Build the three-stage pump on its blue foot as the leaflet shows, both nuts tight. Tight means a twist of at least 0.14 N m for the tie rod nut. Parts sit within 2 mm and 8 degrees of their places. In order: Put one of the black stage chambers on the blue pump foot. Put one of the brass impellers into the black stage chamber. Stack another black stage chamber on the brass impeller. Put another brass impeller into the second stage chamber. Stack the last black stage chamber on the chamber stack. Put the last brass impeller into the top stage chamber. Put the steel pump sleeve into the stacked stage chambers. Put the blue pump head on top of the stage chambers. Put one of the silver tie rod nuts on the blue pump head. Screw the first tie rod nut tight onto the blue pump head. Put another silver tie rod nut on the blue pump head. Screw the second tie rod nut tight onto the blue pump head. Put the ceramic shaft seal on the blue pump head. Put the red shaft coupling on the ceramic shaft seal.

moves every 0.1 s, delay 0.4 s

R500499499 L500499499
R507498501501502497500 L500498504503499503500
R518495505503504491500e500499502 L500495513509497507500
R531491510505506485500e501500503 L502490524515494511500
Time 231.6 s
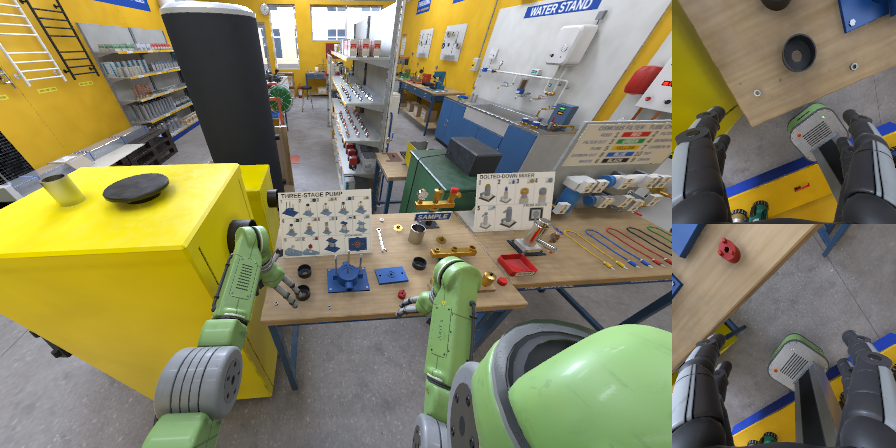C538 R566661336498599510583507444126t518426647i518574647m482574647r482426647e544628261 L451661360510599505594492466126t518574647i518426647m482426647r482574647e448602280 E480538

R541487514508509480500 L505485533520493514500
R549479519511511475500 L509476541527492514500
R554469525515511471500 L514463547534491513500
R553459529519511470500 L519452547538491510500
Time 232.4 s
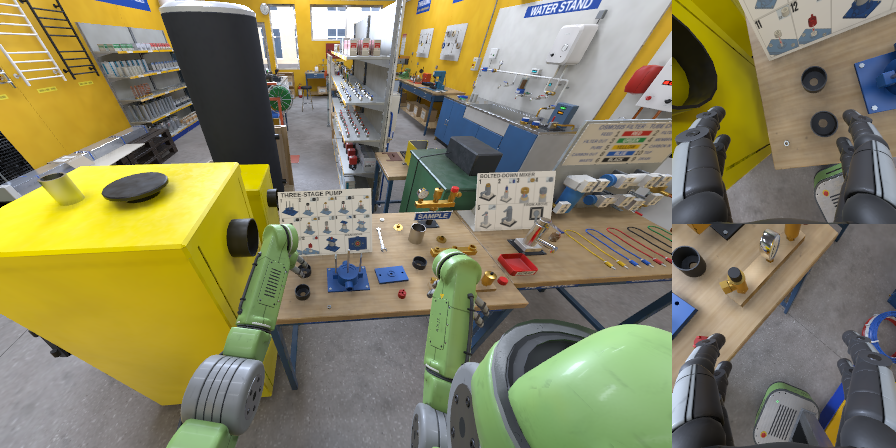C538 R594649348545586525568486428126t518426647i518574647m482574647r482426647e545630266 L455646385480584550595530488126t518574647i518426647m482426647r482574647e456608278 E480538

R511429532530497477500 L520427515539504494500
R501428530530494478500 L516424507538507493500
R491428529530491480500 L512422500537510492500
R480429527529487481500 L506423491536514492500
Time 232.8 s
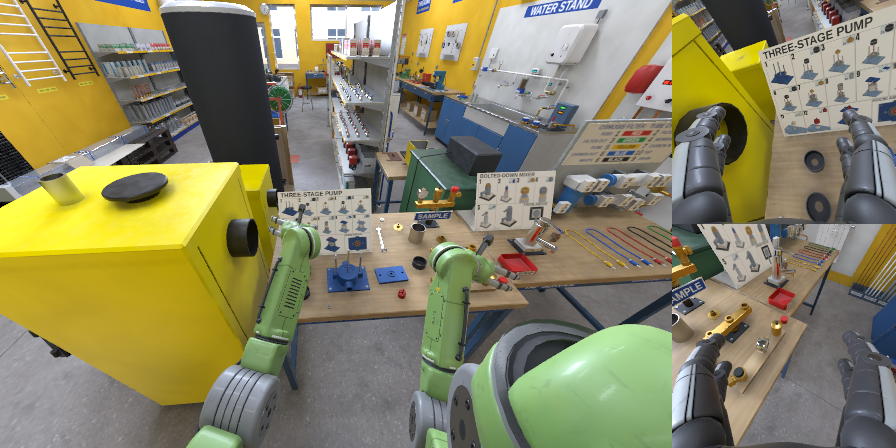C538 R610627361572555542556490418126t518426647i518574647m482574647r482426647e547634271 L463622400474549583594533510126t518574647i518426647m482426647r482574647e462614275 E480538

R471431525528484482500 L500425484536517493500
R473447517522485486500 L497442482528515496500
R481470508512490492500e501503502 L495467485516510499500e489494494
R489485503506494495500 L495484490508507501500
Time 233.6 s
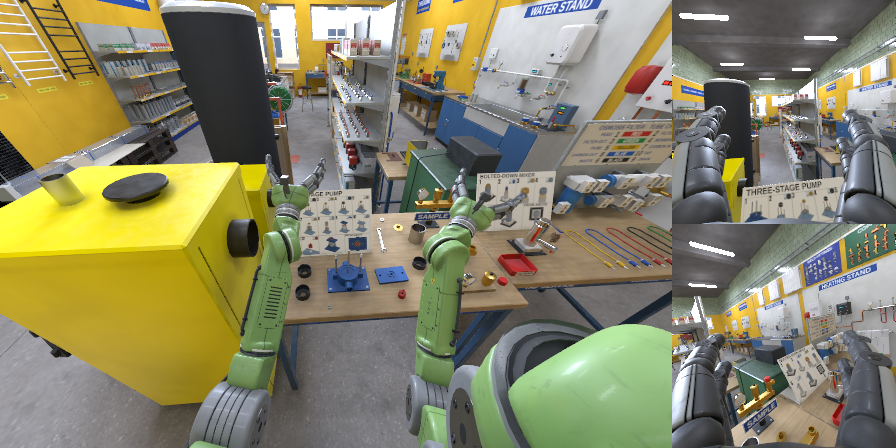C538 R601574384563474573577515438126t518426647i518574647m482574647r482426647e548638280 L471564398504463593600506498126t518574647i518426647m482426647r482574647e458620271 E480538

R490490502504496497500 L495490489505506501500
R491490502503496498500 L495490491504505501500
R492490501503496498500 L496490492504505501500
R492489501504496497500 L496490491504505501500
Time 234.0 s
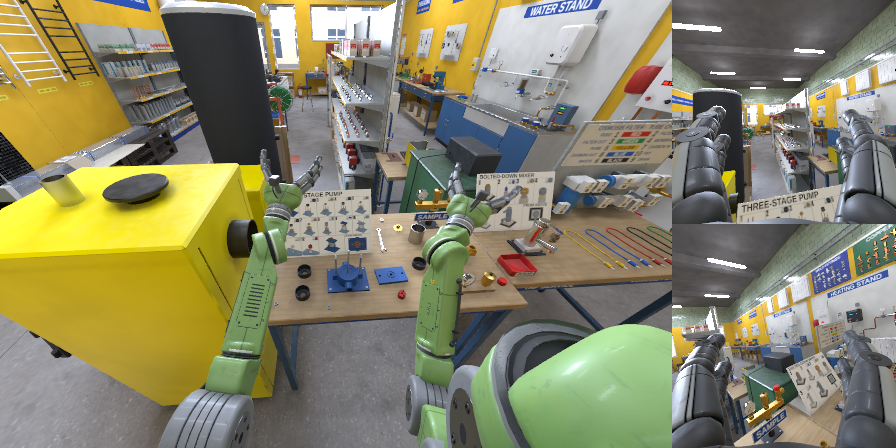C538 R597570385558467575581516444126t518426647i518574647m482574647r482426647e548639280 L469560395512457589599508491126t518574647i518426647m482426647r482574647e455609266 E480538

R492490501504496497500 L495490491504506501500e495496500
R487488502504494497500 L496492488503508502500e493504499
R479484503505491496500 L495499483500511505500
R473481503507489494500 L494505478497514507500
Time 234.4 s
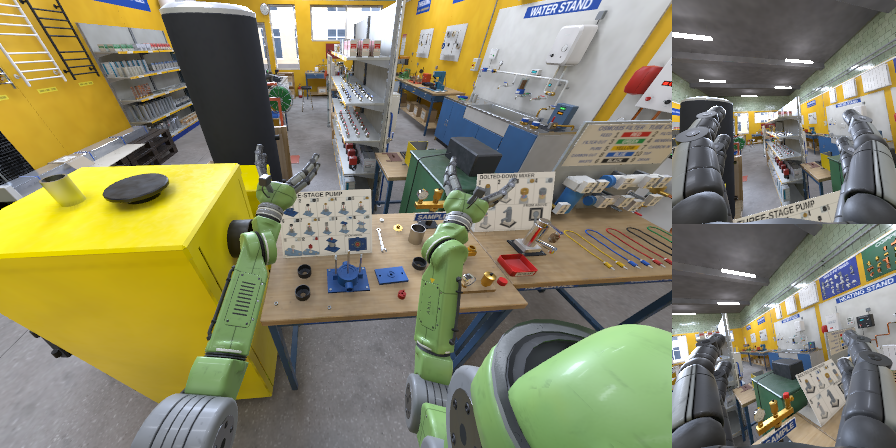C538 R594566387552462576585516450126t518426647i518574647m482574647r482426647e548638281 L468556392519451585598510483126t518574647i518426647m482426647r482574647e452599262 E480538

R472480502507488493500 L493507476495515508500
R472481503507487494500 L494509477495515508500
R477486502505489495500 L499509483495512507500
R482492501503492496500 L505510489495508505500
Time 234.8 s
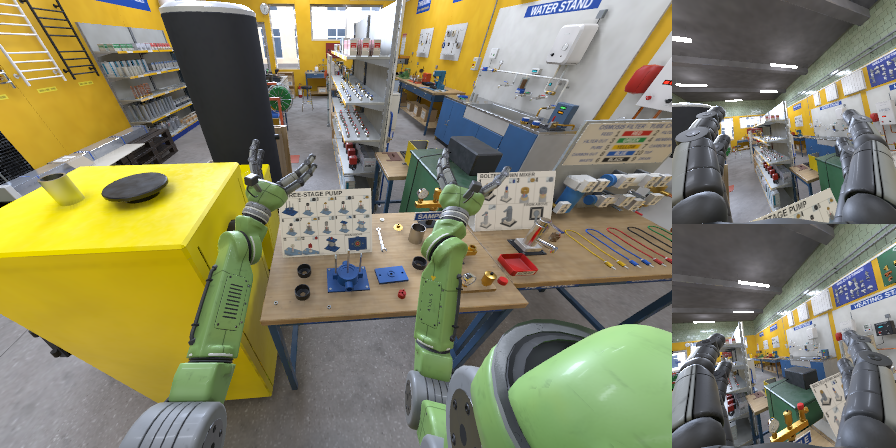C538 R586559389542454578590514460126t518426647i518574647m482574647r482426647e548638282 L467553386533451581594515470126t518574647i518426647m482426647r482574647e449599260 E480538

R485495500502493497500 L508509492495506504500
R487495500502493497500 L508509492495505503500
R487495499502494497500 L508509491495505503500
R485494498502493497500 L508509491495505503500
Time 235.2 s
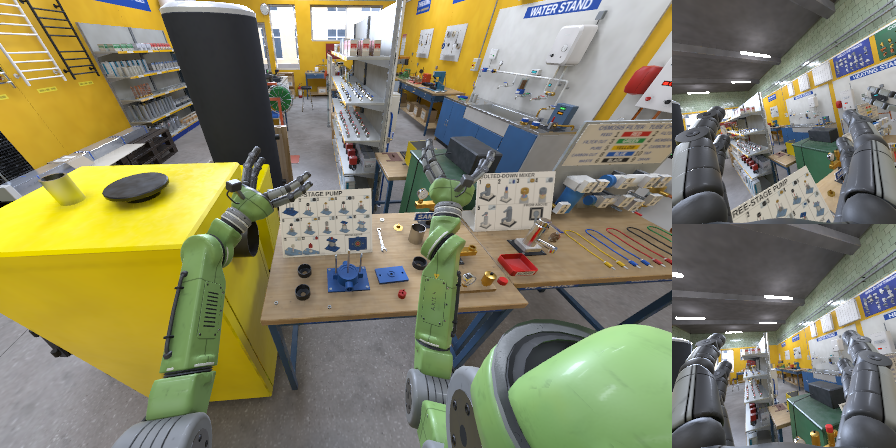C538 R576552391525444579597510476126t518426647i518574647m482574647r482426647e548636282 L467558378553462576585522452126t518574647i518426647m482426647r482574647e445602257 E480538

R484493498502492496500 L507509491495505503500
R483492498502492496500 L507509491495505504500
R483493499502493497500 L507510492494505504500
R485494501502494497500 L508511494494505503500
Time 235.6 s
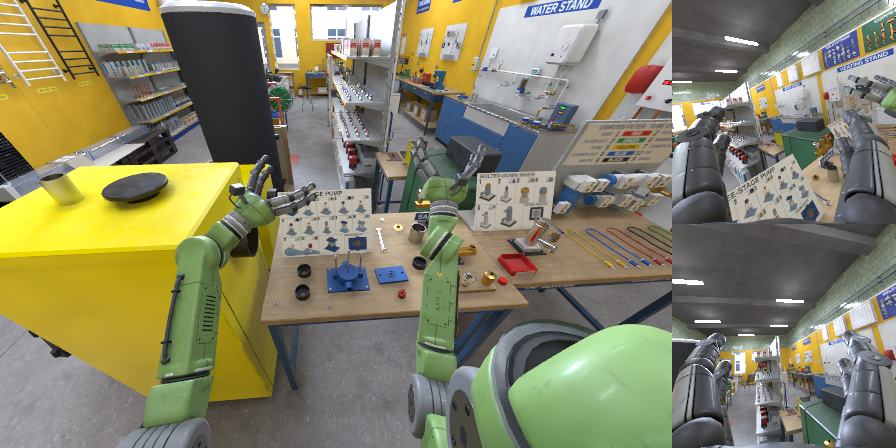C538 R569550391516441579599507485126t518426647i518574647m482574647r482426647e547629278 L471563375560471575580522444126t518574647i518426647m482426647r482574647e445603255 E480538

R476495501501490495500 L509520490490505506500
R460495498501482492500 L508534483482506510500
R449496496500478490500 L506543478477506512500e499511495
R440502493497474488500e501499506 L498551474472502514500
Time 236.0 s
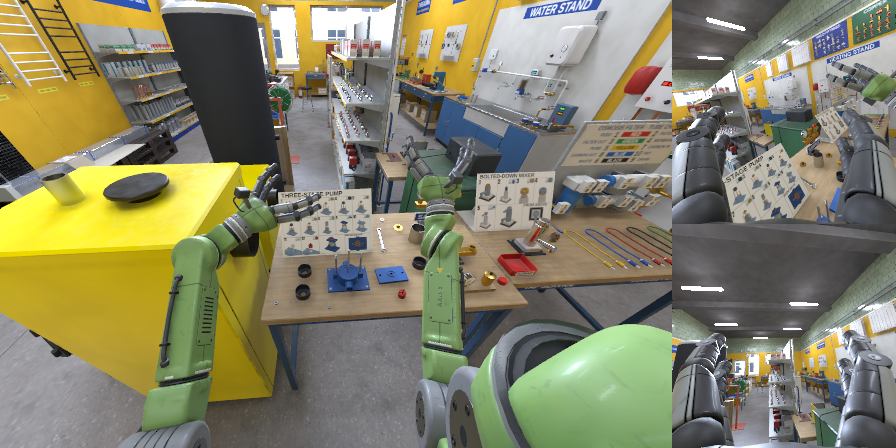C538 R563548391505438579600502495126t518426647i518574647m482574647r482426647e546614272 L474568373566480572575520437126t518574647i518426647m482426647r482574647e445604255 E480538

R431510490494469485500e501506511 L487561471467497517500
R430525488489468482500 L473563470464491518500
R434534486485469480500e501494504 L462557471466486518500e497527505
R442546484480471478500 L454550471469481517500e497531508
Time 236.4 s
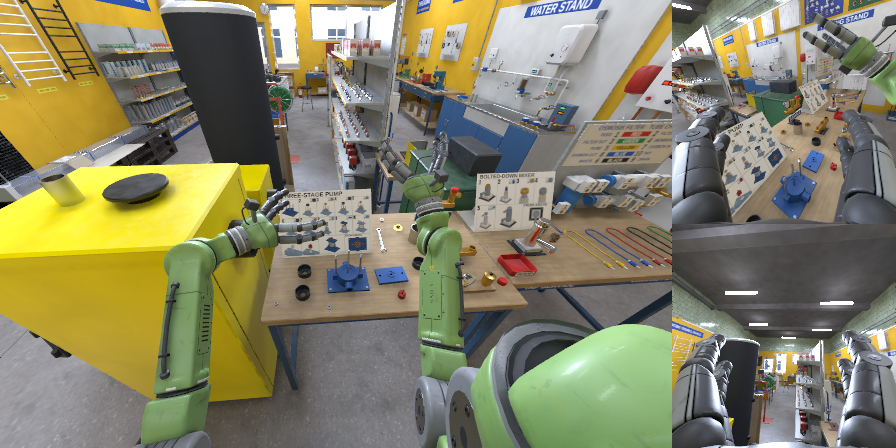C538 R544548391478439576597491521126t518426647i518574647m482574647r482426647e545614272 L477585365572510569568511427126t518574647i518426647m482426647r482574647e445608252 E480538

R451554483476475476500 L450540471473478517500e499514501
R465560481473480474500e500491505 L453528473478479515500e500502498
R478568479471484473500e501496506 L459520475483481513500e500501498
R494569480470490471500 L468514480488485510500
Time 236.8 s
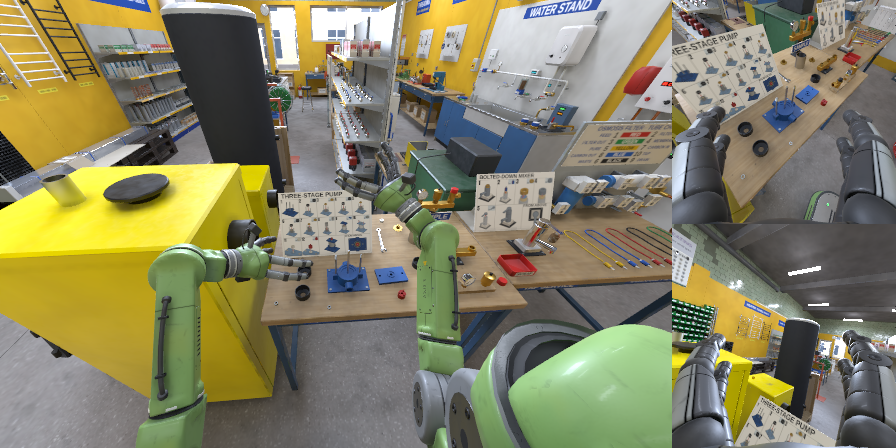C538 R514560386433464564573477564126t518426647i518574647m482574647r482426647e545613275 L464612353553558562578494438126t518574647i518426647m482426647r482574647e445612249 E480538

R509568482470495468500 L477508486492489507500
R523562485472501468500 L487505492495493505500
R532555488475506469500 L495502497
R536542491480509472500
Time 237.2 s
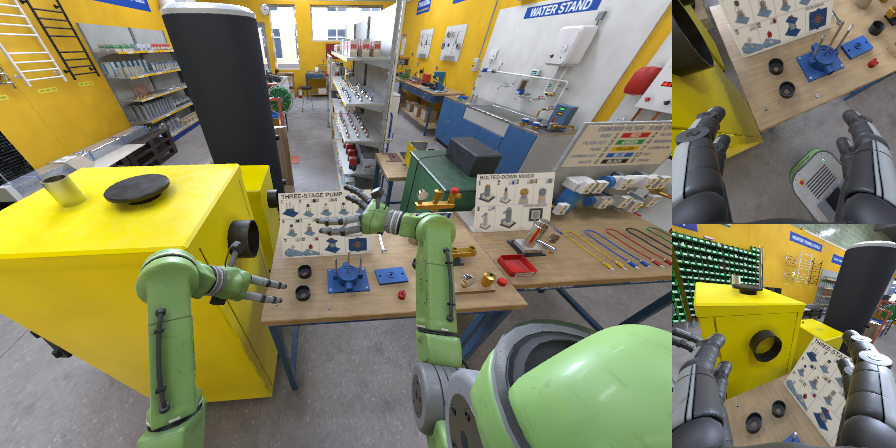C538 R500590377413516547546487588126t518426647i518574647m482574647r482426647e546612277 L444625342522582552594497466126t518574647i518426647m482426647r482574647e445618248 E480538

R536530494485509475500
R529520495490508481500
R521513496494506486500
R513507497496503491500
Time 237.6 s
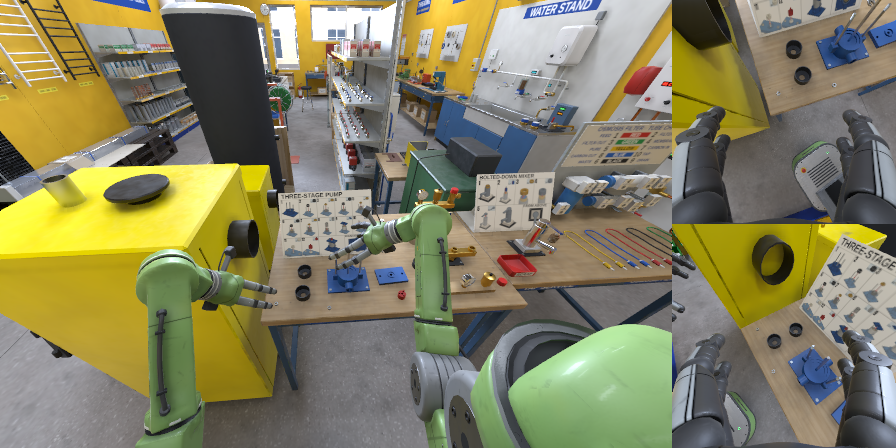C538 R511618371434568534547502588126t518426647i518574647m482574647r482426647e545610281 L439627339513586549597500475126t518574647i518426647m482426647r482574647e445617246 E480538

R505502499
Re500520512
hold
Re500520510
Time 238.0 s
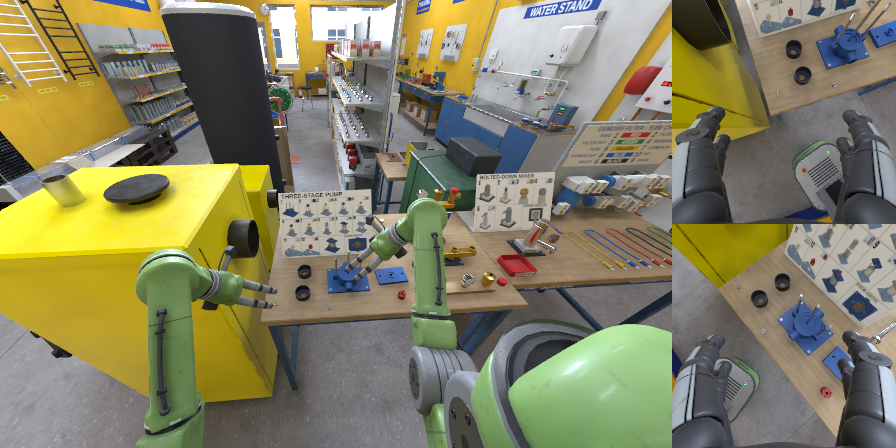C538 R522627370456585530556501583126t518426647i518574647m482574647r482426647e545609283 L439627339512586549597500474126t518574647i518426647m482426647r482574647e445617247 E480538

Re500520510
R500499498 L500499498
R500498497 L500499497
hold
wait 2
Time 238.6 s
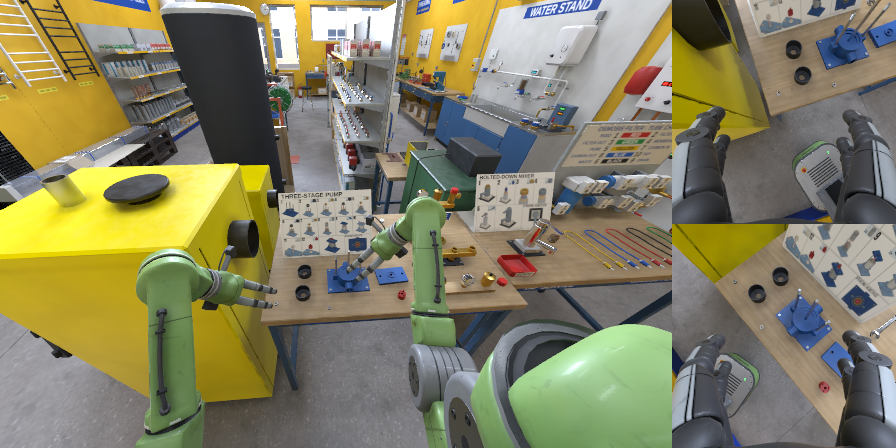C538 R524627370459587528557500582126t518426647i518574647m482574647r482426647e545608284 L439627339513586549597500474126t518574647i518426647m482426647r482574647e445617247 E480538

B501499499
B507496495
B516491488
R500501502 L501500502499500500500 B527486481
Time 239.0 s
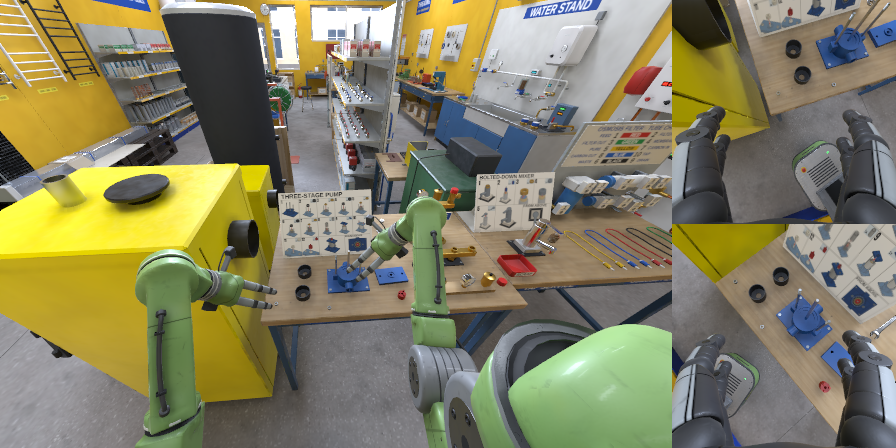C538 R524627370459587528557500582126t518426647i518574647m482574647r482426647e545608284 L439627339513586549597500474126t518574647i518426647m482426647r482574647e445617246 E480538

B536481475
B543476470
B548473465
B551471463
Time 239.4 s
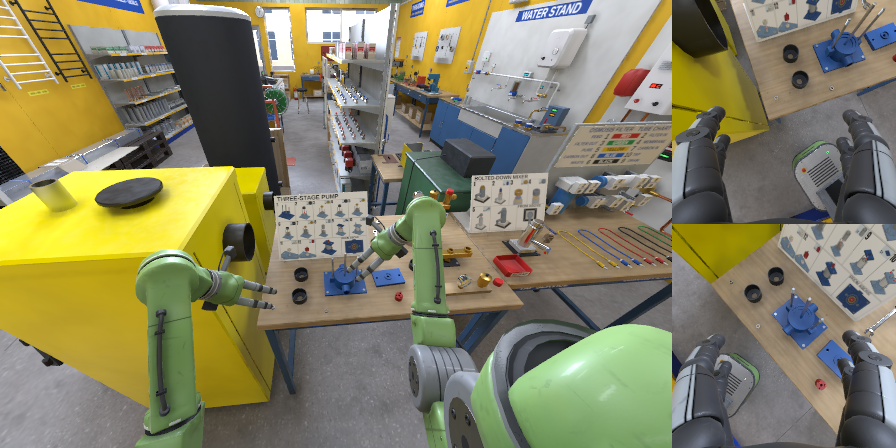C538 R524626371459586529557500582126t518426647i518574647m482574647r482426647e545609286 L439627340513586549597500474126t518574647i518426647m482426647r482574647e446617249 E480538

B552471463
B550471464
B546474466
B541477470
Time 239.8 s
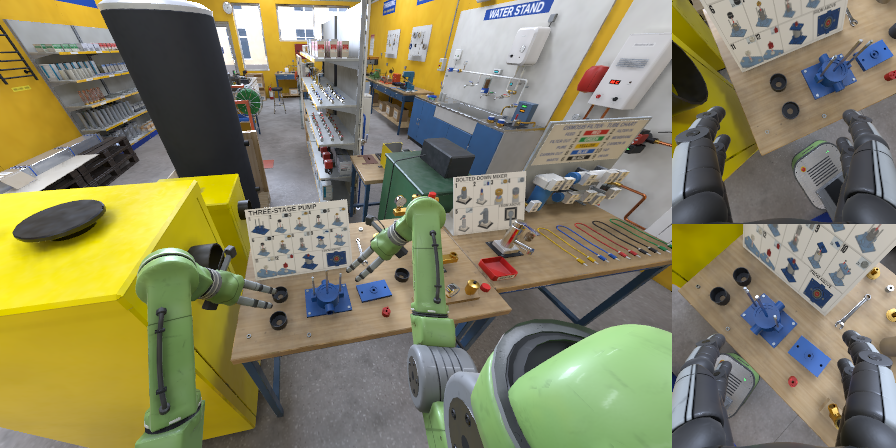C538 R524627370459587528557500582126t518426647i518574647m482574647r482426647e544608281 L440627339513587548597500474126t518574647i518426647m482426647r482574647e445617243 E480538

B534481475
B525486482
B515492489
hold
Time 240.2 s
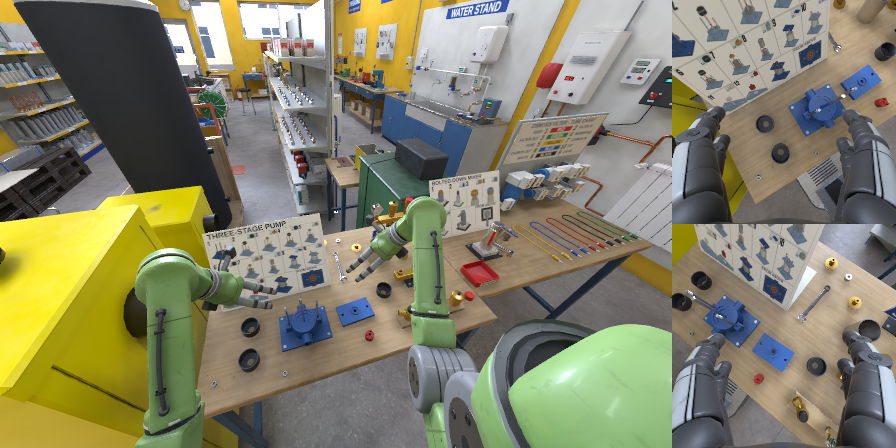C538 R524627369459587528557500582126t518426647i518574647m482574647r482426647e544608280 L439627338513587548597500474126t518574647i518426647m482426647r482574647e444617242 E480538

hold
hold
hold
hold
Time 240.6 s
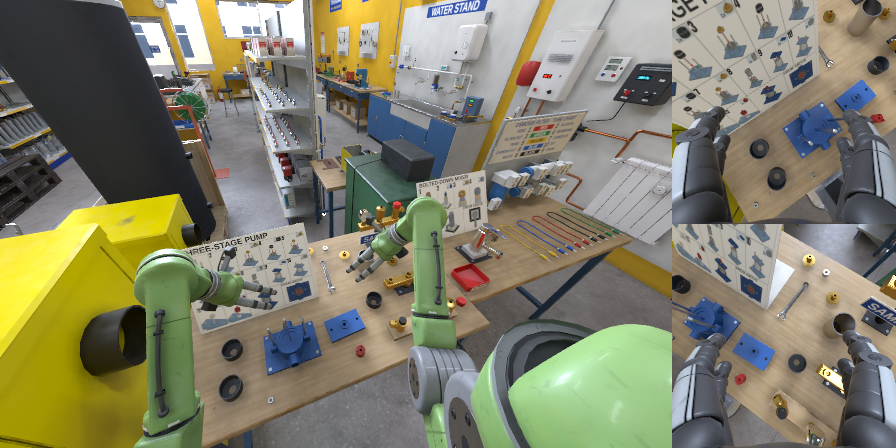C538 R524627368458587528557501582126t518426647i518574647m482574647r482426647e544608281 L439627337512587548597500474126t518574647i518426647m482426647r482574647e444617243 E480538

hold
hold
hold
hold
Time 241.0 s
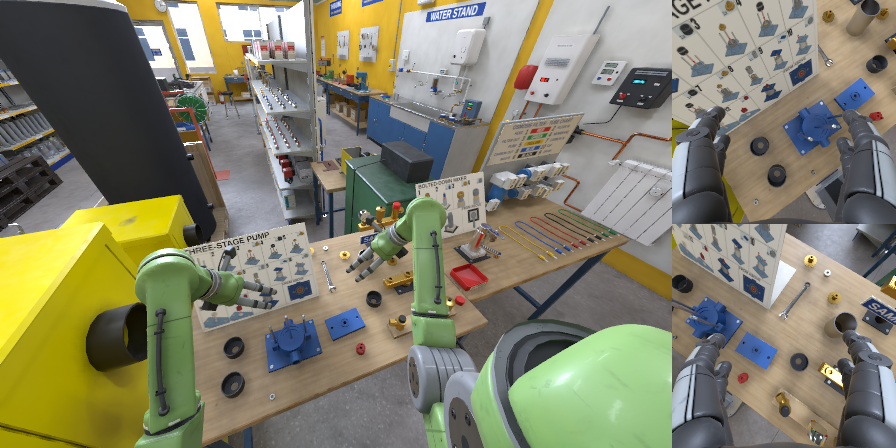C538 R524627370459586529557500582126t518426647i518574647m482574647r482426647e545609285 L440627339513587548597500474126t518574647i518426647m482426647r482574647e445617248 E480538

hold
E504504
E523519
E550542
